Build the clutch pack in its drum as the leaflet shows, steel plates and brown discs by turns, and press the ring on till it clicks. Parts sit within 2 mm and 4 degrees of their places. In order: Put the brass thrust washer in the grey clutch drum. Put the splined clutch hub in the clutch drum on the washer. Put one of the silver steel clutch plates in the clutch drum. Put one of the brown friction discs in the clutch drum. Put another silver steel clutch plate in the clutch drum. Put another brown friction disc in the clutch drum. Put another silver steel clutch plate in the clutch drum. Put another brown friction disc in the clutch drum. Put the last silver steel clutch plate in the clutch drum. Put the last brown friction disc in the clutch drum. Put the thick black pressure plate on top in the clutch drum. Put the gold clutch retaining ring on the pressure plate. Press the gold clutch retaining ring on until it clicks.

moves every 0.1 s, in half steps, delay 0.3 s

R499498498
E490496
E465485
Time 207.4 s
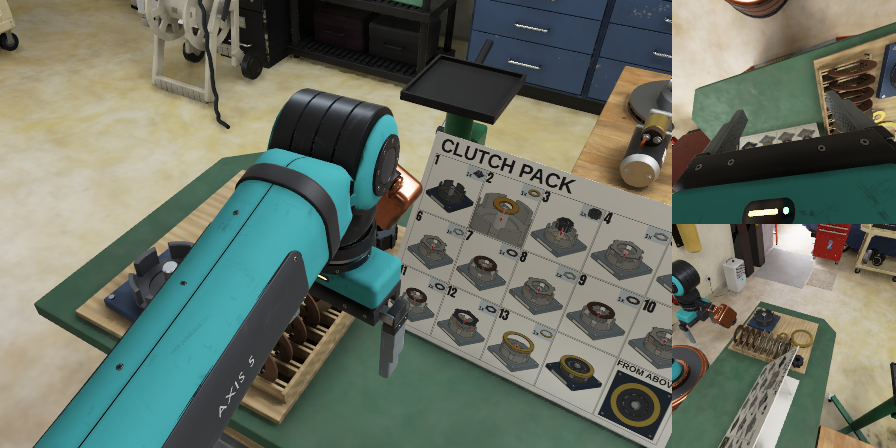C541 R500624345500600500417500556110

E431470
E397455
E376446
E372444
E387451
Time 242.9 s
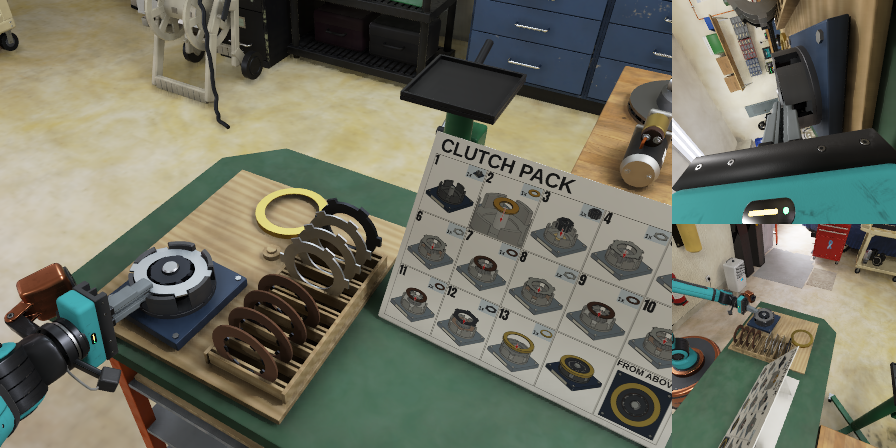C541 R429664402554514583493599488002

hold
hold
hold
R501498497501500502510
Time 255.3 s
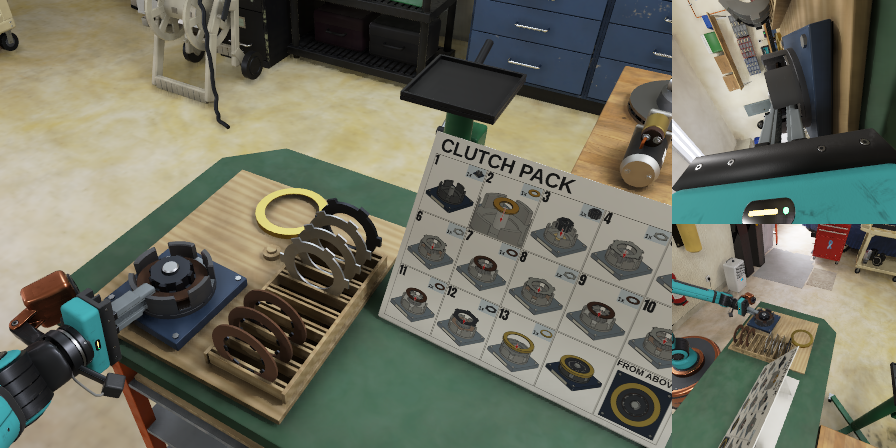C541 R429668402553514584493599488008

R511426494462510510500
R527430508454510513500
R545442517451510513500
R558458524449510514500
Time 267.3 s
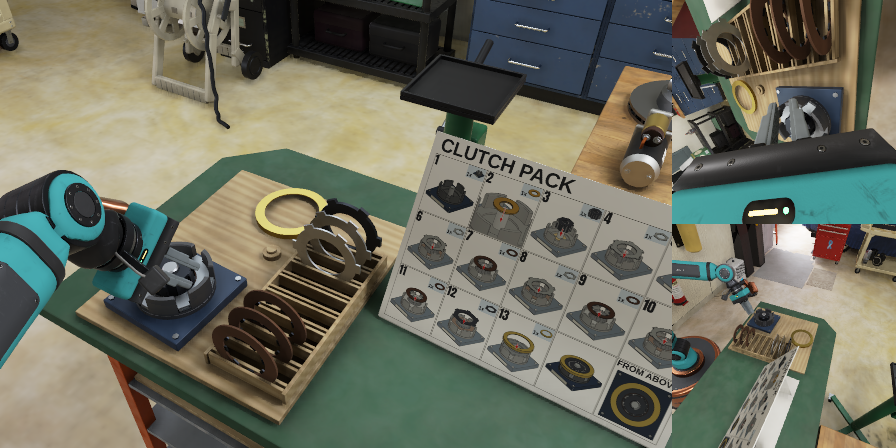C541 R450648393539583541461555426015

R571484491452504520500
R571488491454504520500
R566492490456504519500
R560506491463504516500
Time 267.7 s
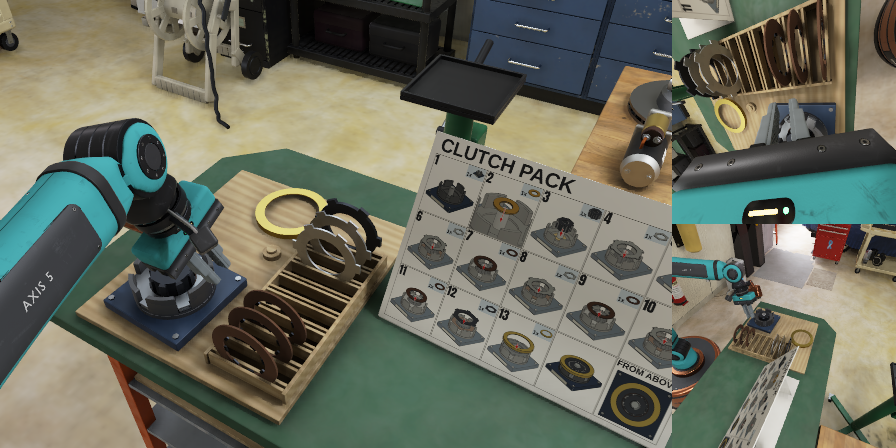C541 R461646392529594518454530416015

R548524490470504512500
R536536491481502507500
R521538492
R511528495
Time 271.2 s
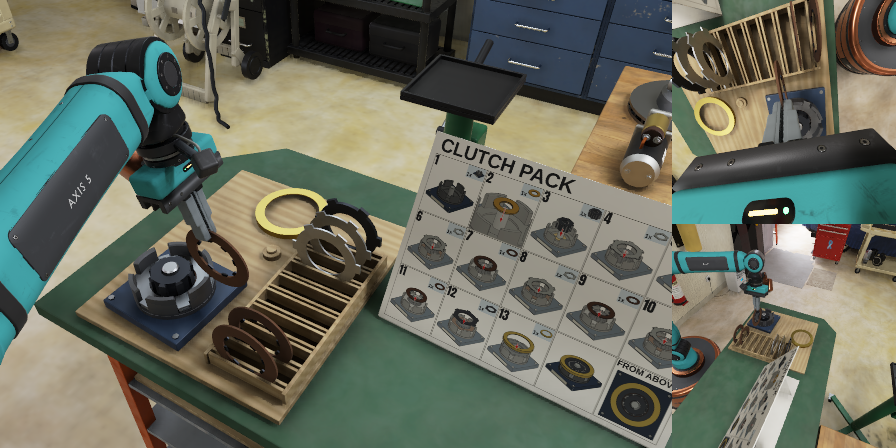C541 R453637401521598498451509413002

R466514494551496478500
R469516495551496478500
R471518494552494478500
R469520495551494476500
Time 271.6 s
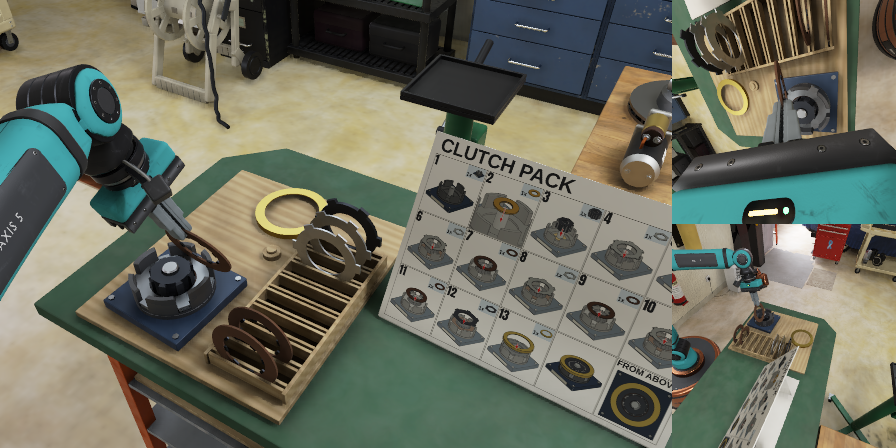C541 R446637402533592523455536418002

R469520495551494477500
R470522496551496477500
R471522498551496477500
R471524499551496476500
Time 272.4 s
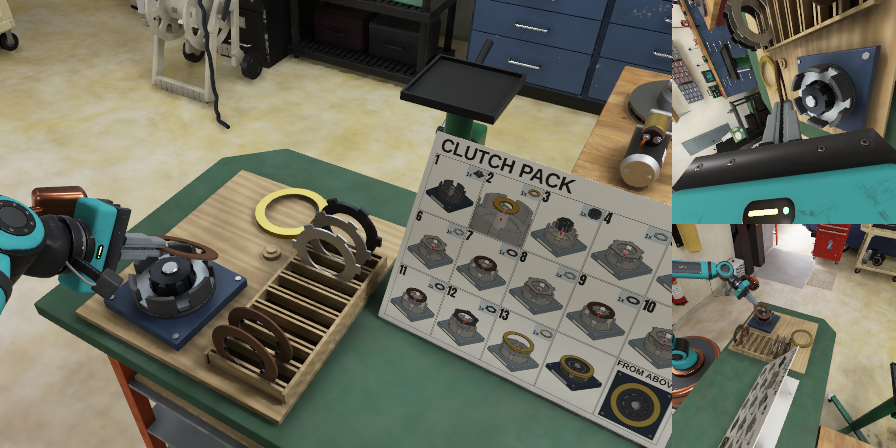C541 R437644402550558565472581449002

R472540503542496480500
R476548503535496485500
R482554503526496487500
R489550503
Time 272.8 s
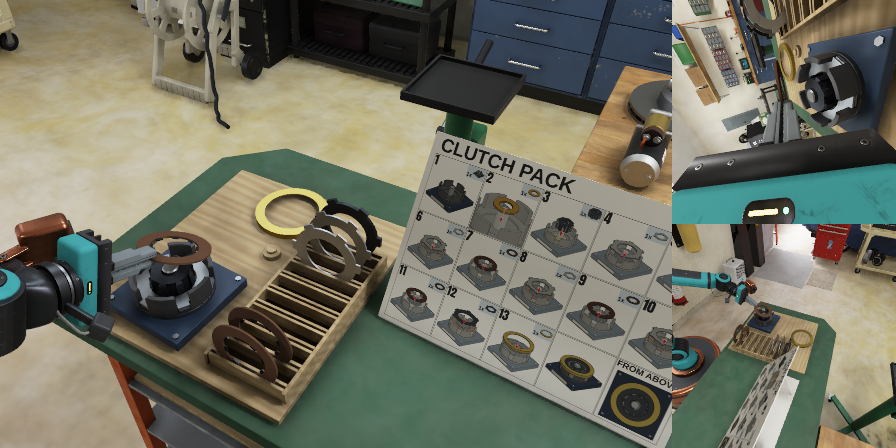C541 R433648402554532578484595471002

R493540500
R499524498
hold
R501502497
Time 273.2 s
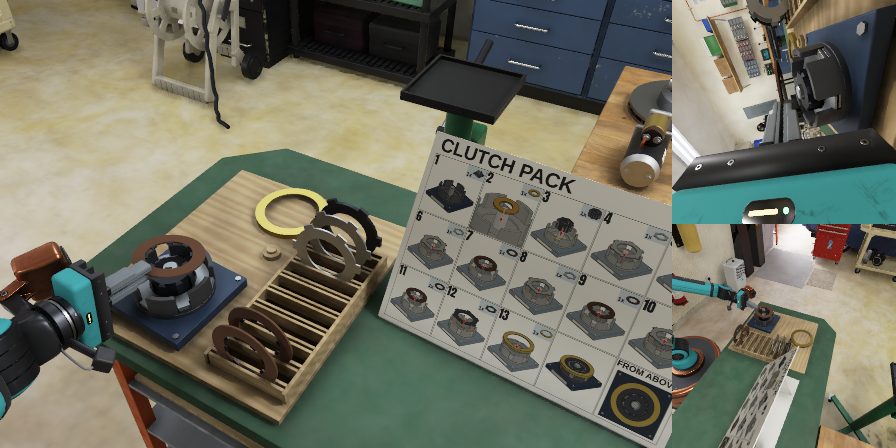C541 R430656403554516583492599487002

hold
hold
hold
R501498497
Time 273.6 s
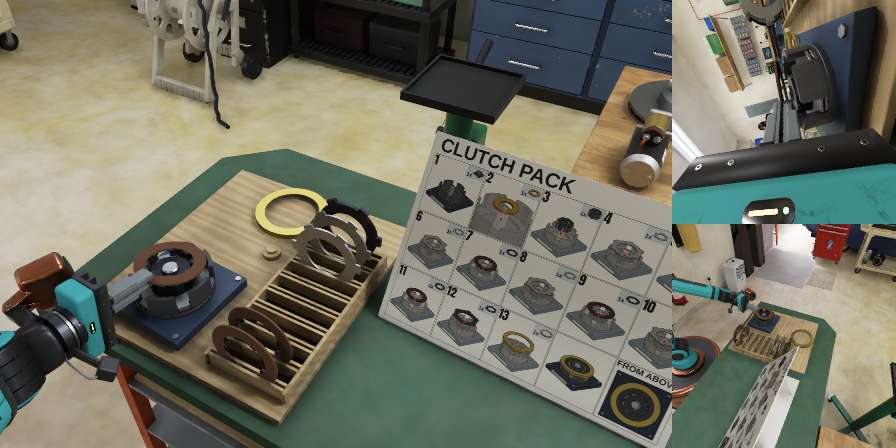C541 R430660403554514583492599488002

R501502497502500499500
R499506496
R498510497
R498510497
R497510495
R497508492503500501500
R497508492506500498500
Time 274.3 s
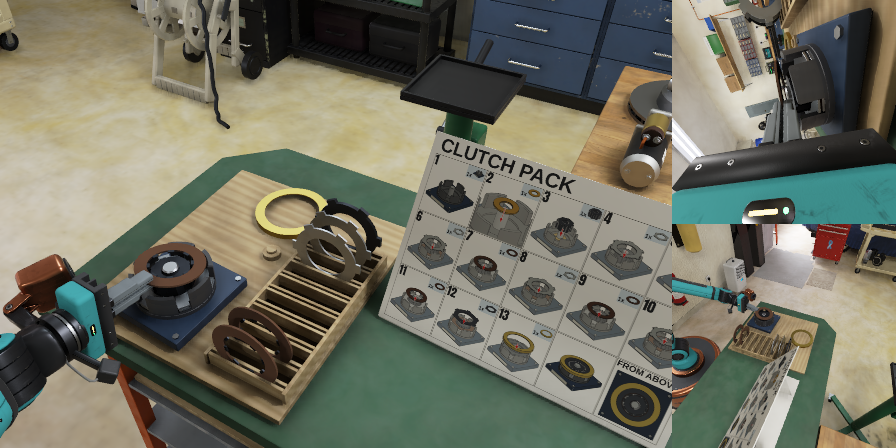C541 R430661403554514583493599488002

R498508494509500496500
R500510496510500494500
R500512496509500492500
R500514496504500495500
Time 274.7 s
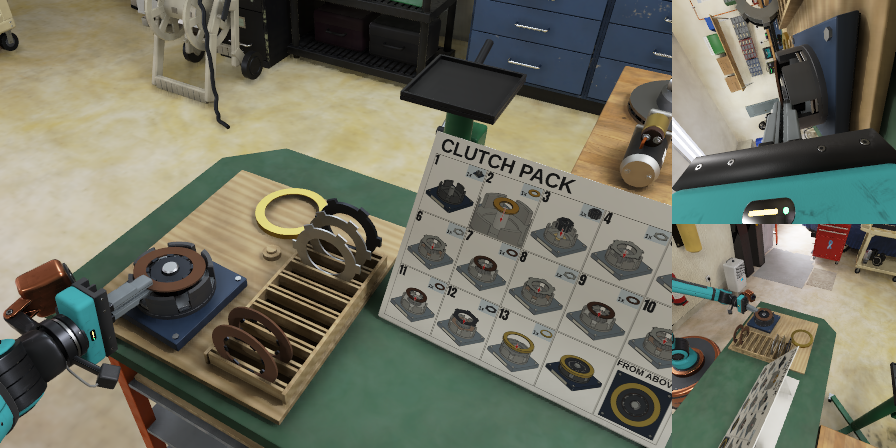C541 R429662403554513583493599489002

R499512498498500501500
R499510498495500503500
hold
hold
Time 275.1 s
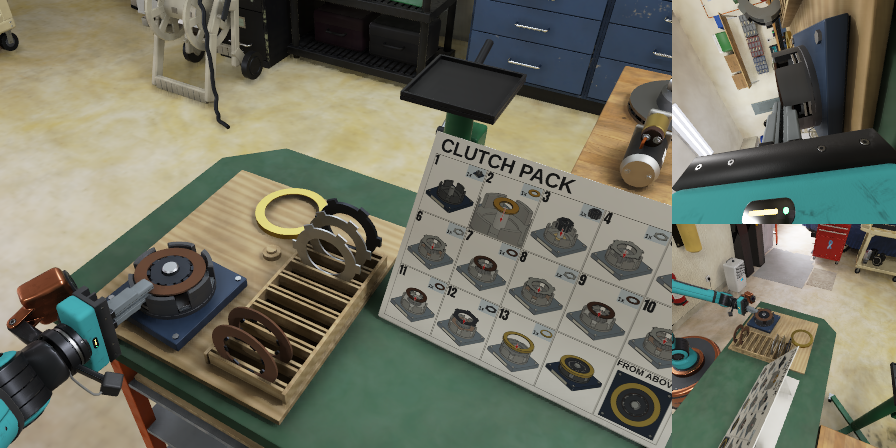C541 R429664402554507584496600494002

hold
R501498497
hold
R501498497500500500510
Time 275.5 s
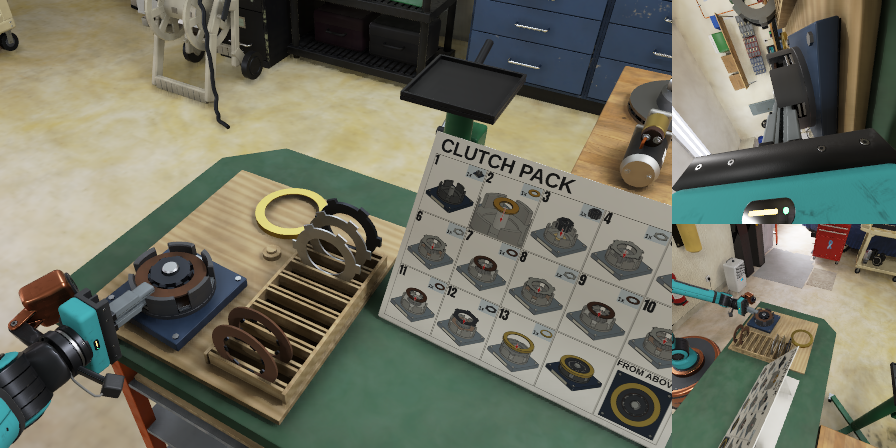C541 R429666403554510584495600492002

R501496497500500500507
hold
R493496485
R482494469500500500507
R474484457497502502500
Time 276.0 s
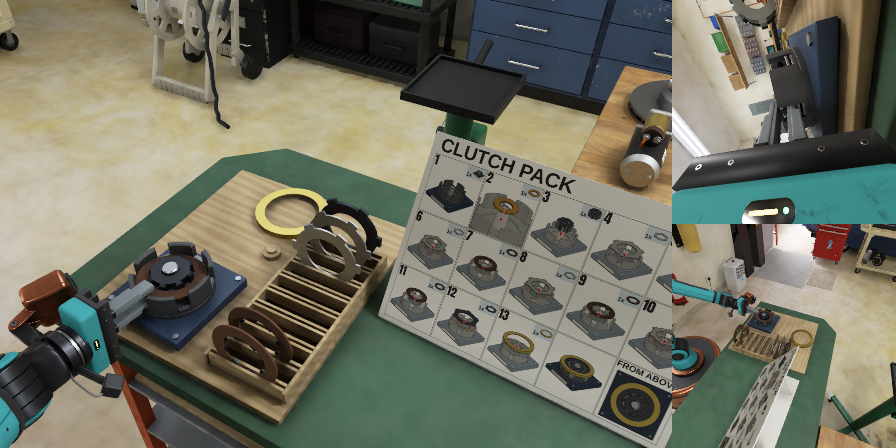C541 R429666402554510584495600492008

R472470454491502504500
R483450468478506507500
R501434487465508509500
R522432506456510512500
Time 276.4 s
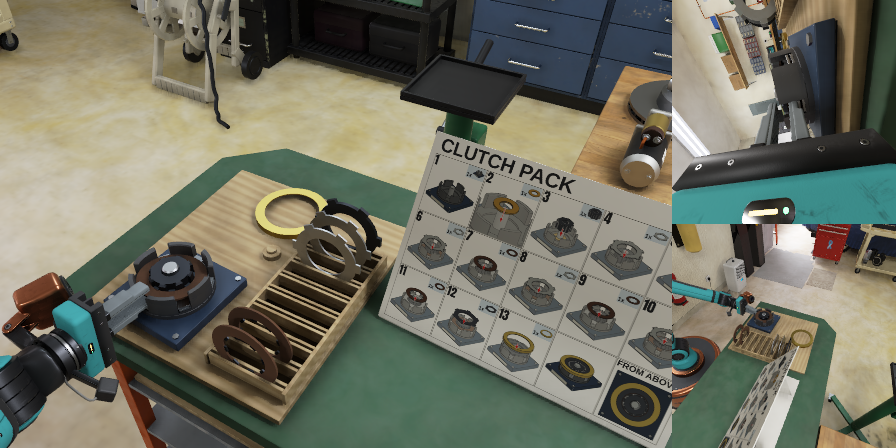C541 R427665400554510583495599491015

R540440517450510514500
R558454528450510514500
R570468536449510514500
R578478539448512515500
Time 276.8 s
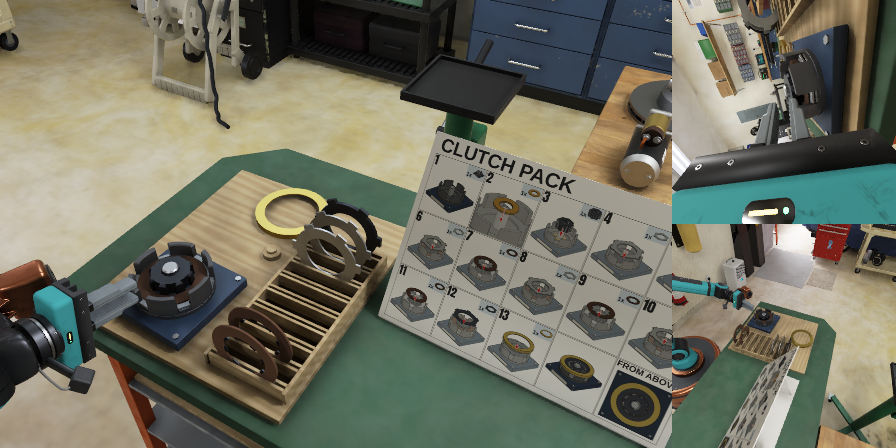C541 R426658396557524579490597477015

R581482539448512513500
R583484540449512514500
R582484540449512515500
R583486539450512514500
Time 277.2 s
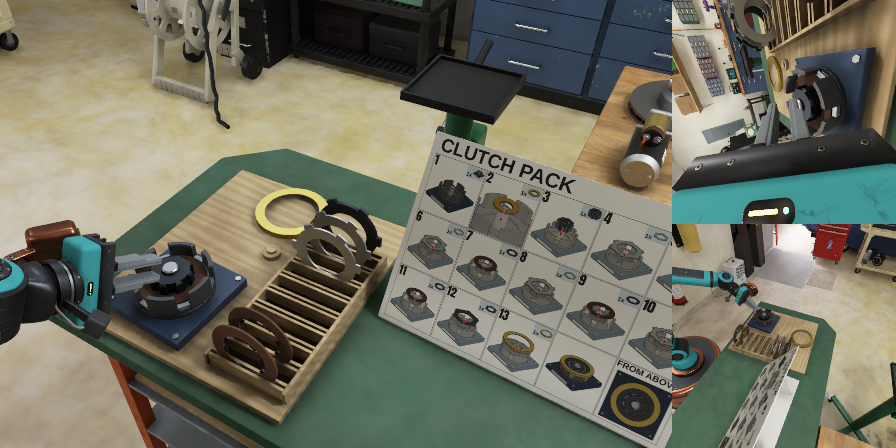C541 R436652401558548566481586453015

R583484539448512514500
R582486539448512514500
R583484538447512513500
R584486538450512513500
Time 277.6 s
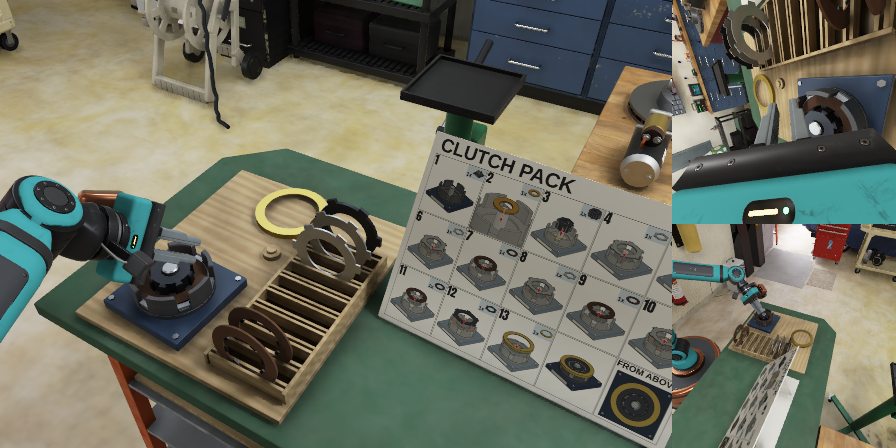C541 R449650408557568546472569434015

R585484539450512514500
R584486540449512512500
R585484539448512514500
R584486538449512512500
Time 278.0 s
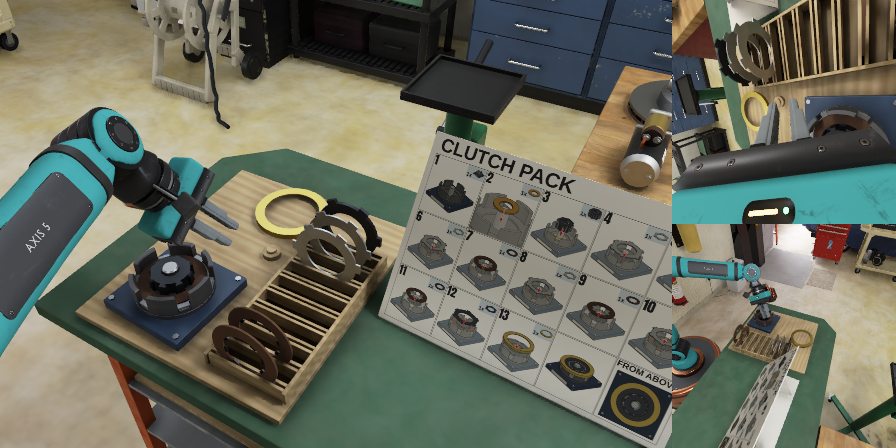C541 R462648414554581522463546419015

R581488534453512511500
R573500528461510509500
R566516517470508506500
R549526505480506503500
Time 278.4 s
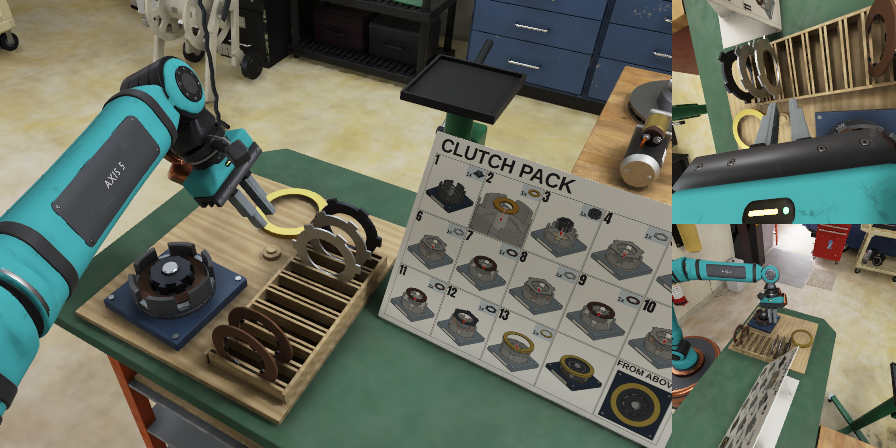C541 R475646421548588496456520413015

R533528498
R518520495
hold
hold
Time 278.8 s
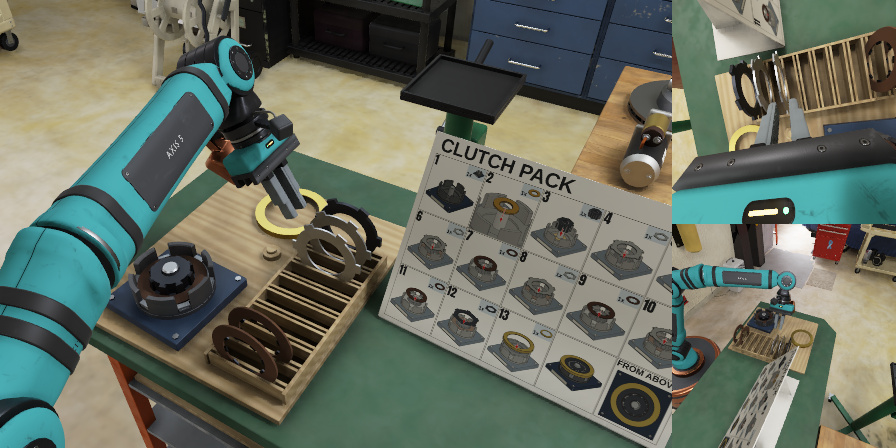C541 R485647425543587478451502413015

hold
hold
R508514493
R515526490
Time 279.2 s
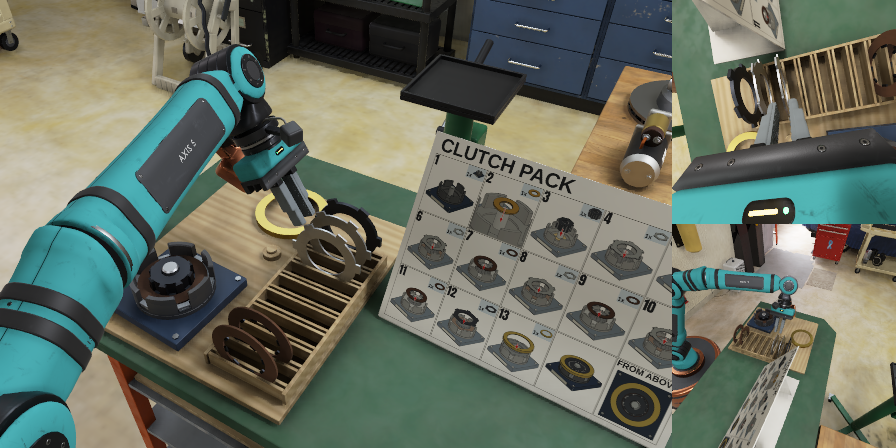C541 R487650424543587475450500413015

R518534486
R516528487
R512518491500500500500
R506508493
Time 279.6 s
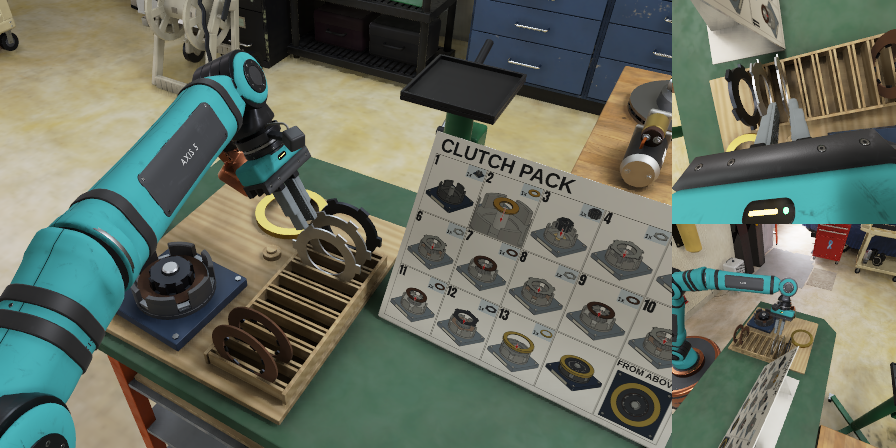C541 R488653424543587475450500413015

hold
hold
R501496497500500500484
hold
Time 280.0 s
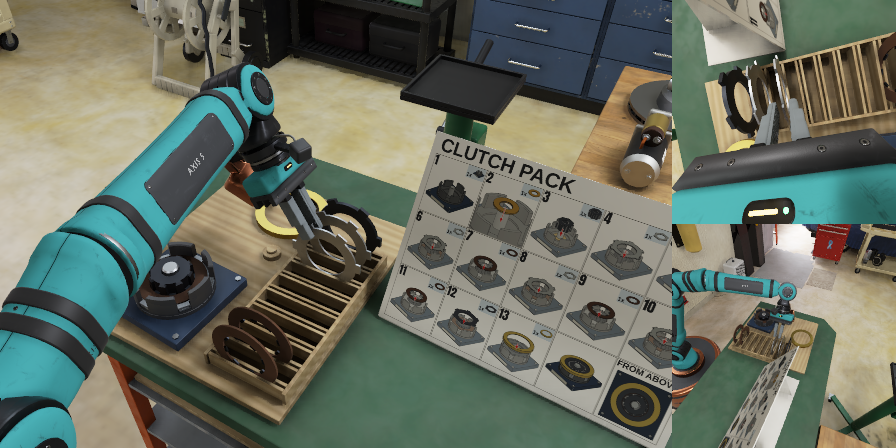C541 R490656423543587475450500413015

hold
hold
R501484497
R501462497
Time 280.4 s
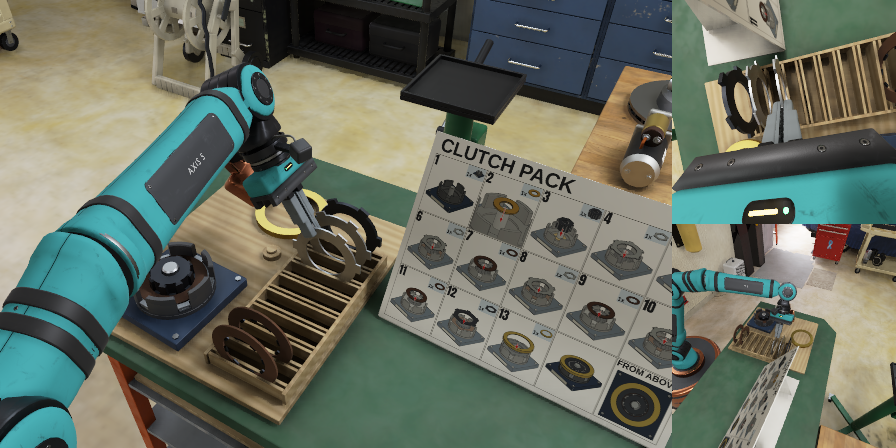C541 R490656423543587475450500413002

R487438505
R462422517
R434418535
R410422549
R395432550506500498500
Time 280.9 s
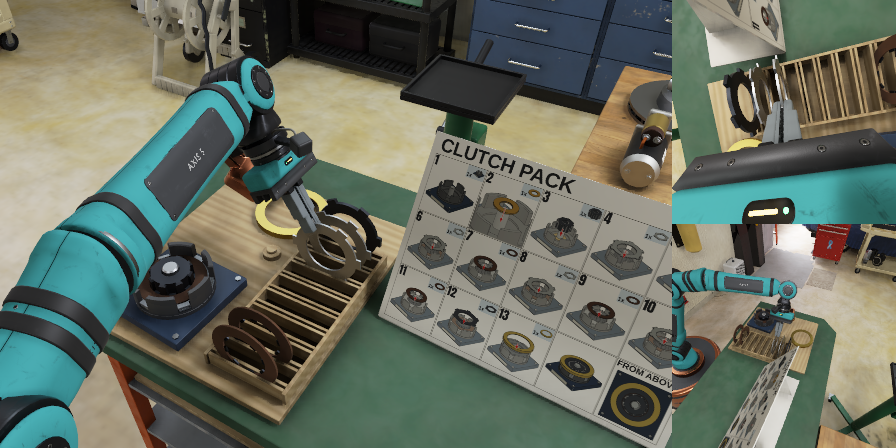C541 R490652423543587475450499413002

R387444540516496496500
R393458517528494493500
R408474489537490490500
R426490468545490489500
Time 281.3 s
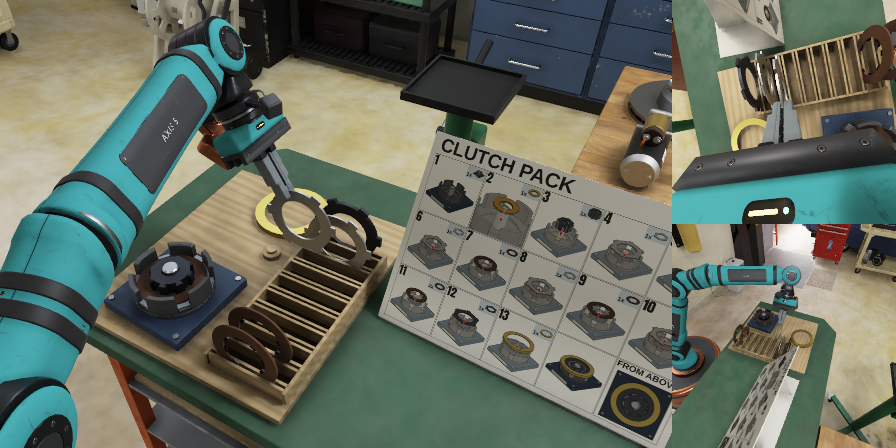C541 R478641429543587475450500413002

R440502458549488488500
R445508454551488488500
R450510454551488489500
R451512453551488488500
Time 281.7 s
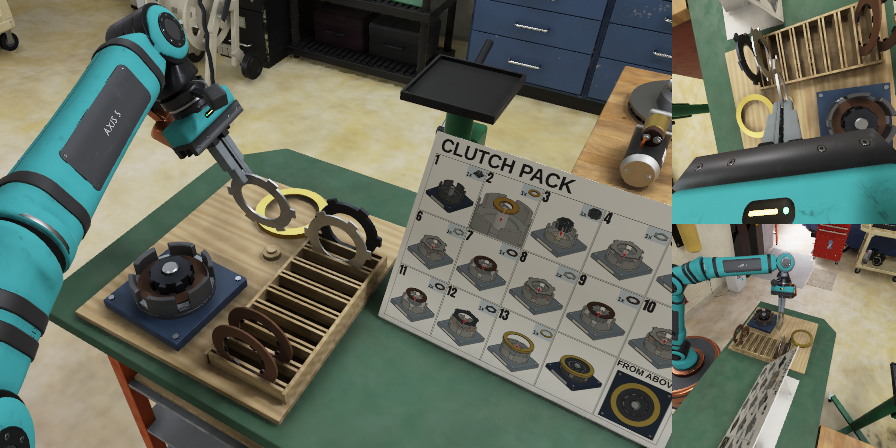C541 R463636431548587491454516413002

R454512454551488488500
R454514453550488487500
R455516453551488487500
R454516454551488488500
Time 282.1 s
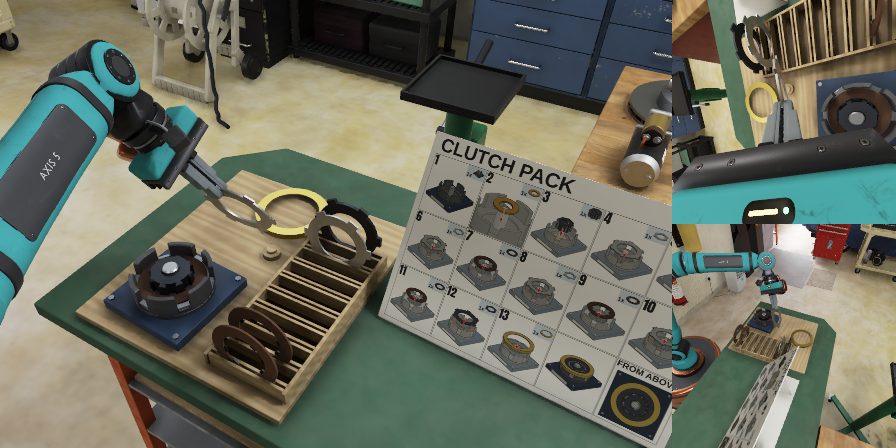C541 R455638425553583517461542418002

R455518454551488489500
R454520456551488488500
R455522457550488486500
R454522459550486487500
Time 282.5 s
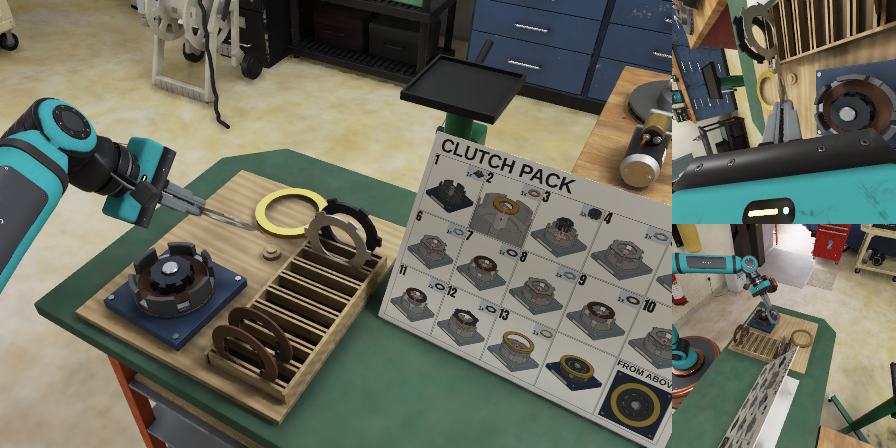C541 R448640418557571540469564430002

R456522459550486487500
R454524460549486489500
R454526460549488487500
R455530463548488489500
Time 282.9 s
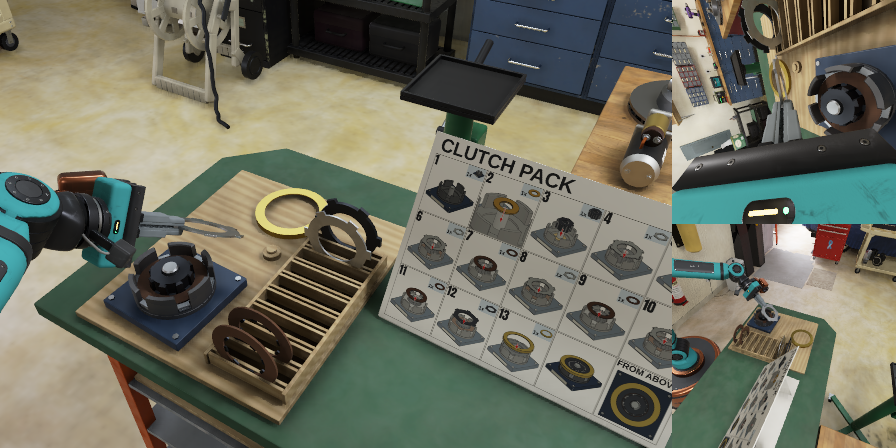C541 R441644412559554561478583448002

R459534465545490489500
R464542472538490492500
R472550479527492493500
R480552486517494494500
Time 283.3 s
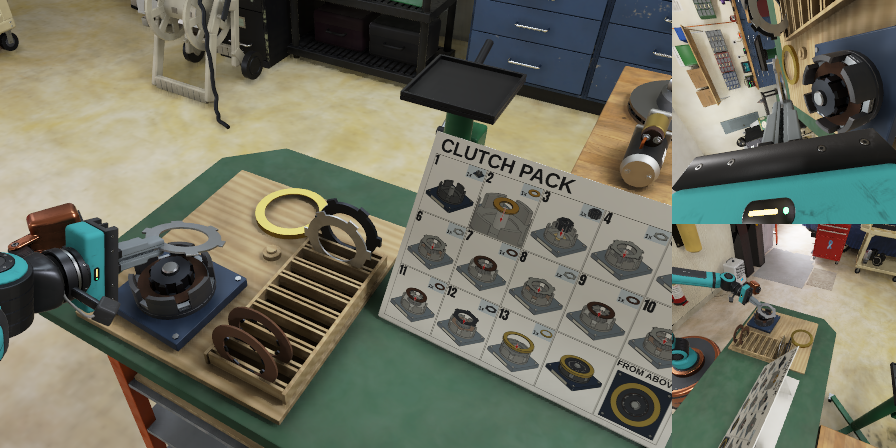C541 R435648406557532576487595470002

R491546492
R496530495
hold
R500504497
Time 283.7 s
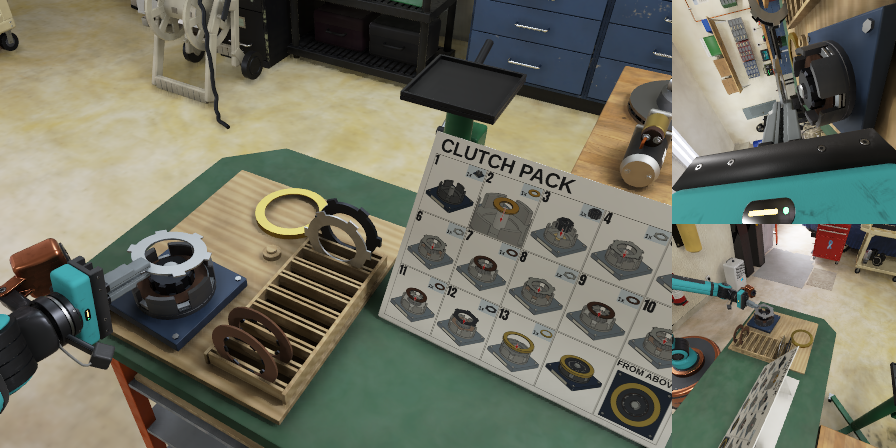C541 R430655403554516582492599486002

hold
hold
hold
R500498497503500500500
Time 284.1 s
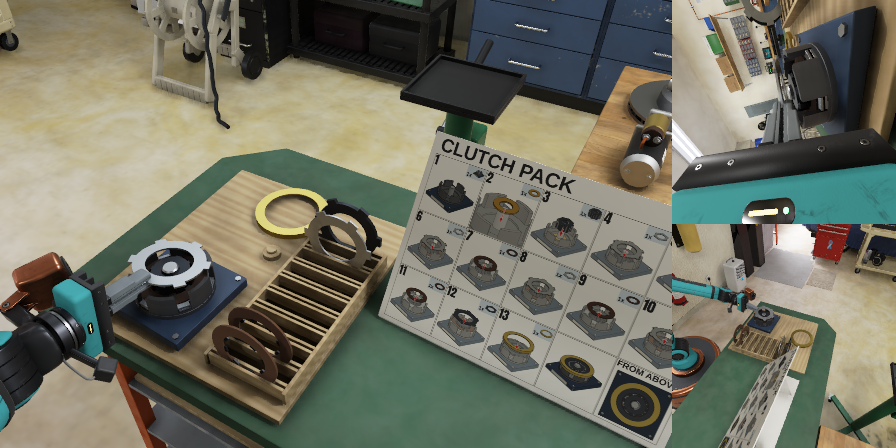C541 R429659403554515583493599488002

R499500496
R499504496503498500500
R499508496
R498510497
R498512497502500499500
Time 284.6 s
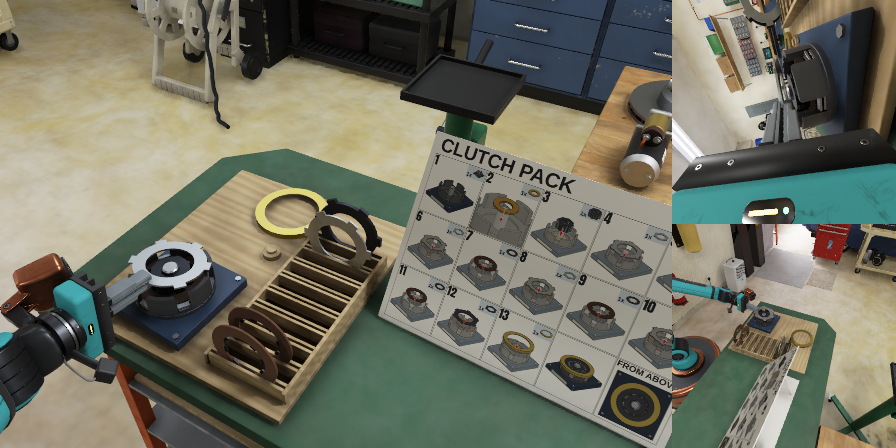C541 R429660403554514583492599488002

R499512498
R501512497
R501512497
R501514497
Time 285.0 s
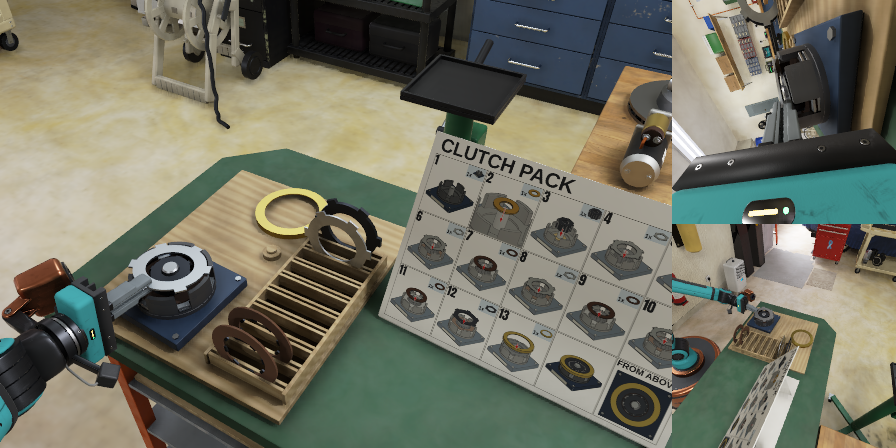C541 R429662402553514583492599488002

R499512498
hold
hold
R501498497
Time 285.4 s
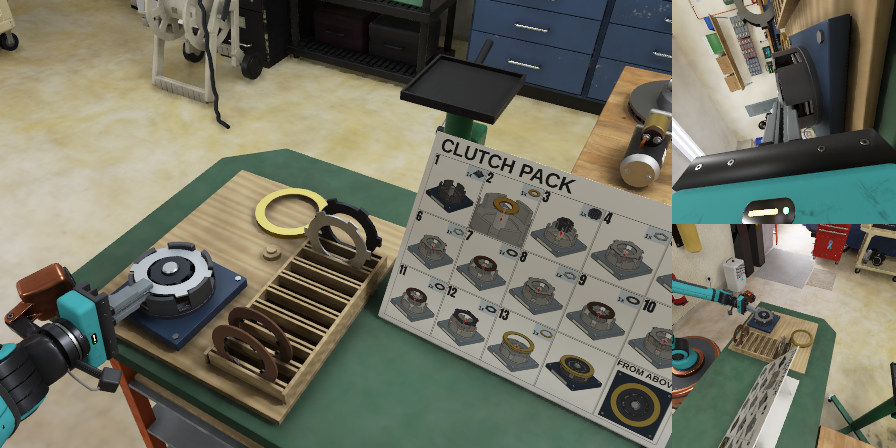C541 R429664402553514583492599489002

hold
hold
R501498497500500500510
R501498497500500500506
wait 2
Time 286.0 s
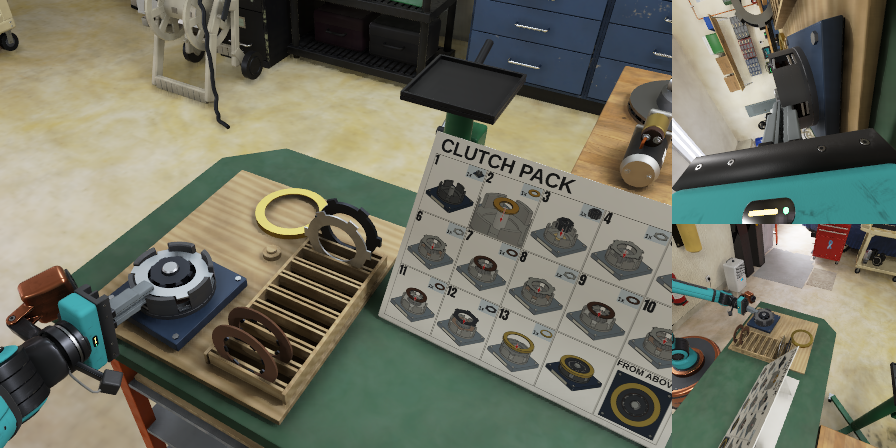C541 R429665402554514583492599489002

R496496490
R485494476
R476486461498500501500
R471474452493500504500
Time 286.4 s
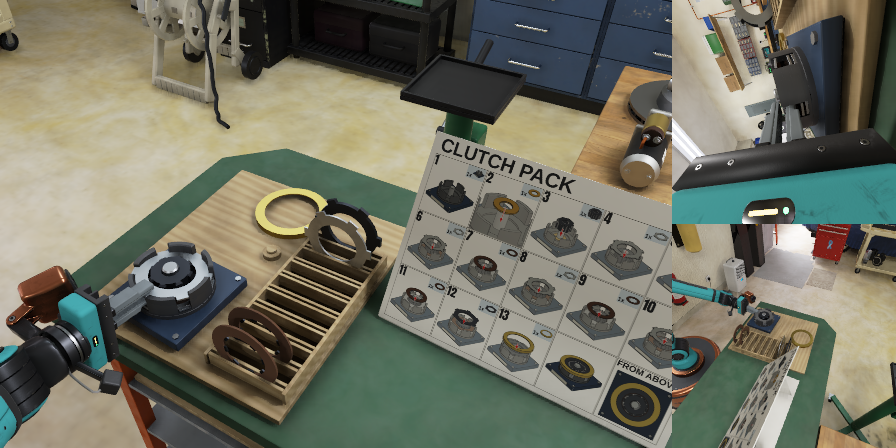C541 R429665402553514583492599489007

R479460459485502507509
R494446473473502513500
R511442483463504517500
R525442487457504520500
